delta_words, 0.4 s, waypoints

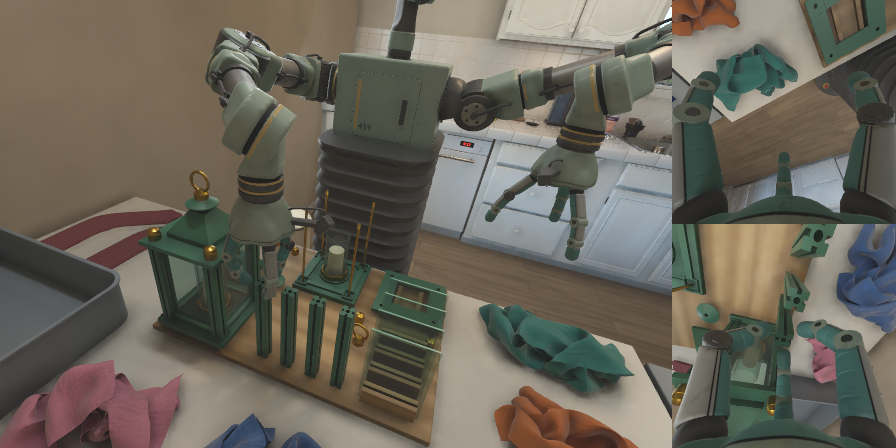R -84 343 401, 0 100 0, -58 0 -81, 35, tips 0 -25 147, 22 13 146, -22 13 146. L 401 268 517, 0 100 0, -93 0 36, 142, tips 0 82 147, 71 -41 147, -71 -41 147. Base. Camera 530, 5 50 87, 100 -9 0

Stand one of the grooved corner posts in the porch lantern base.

R down 34 tipaway 0 open 1t500499500i500500500m499500500 L right 0 B500500500
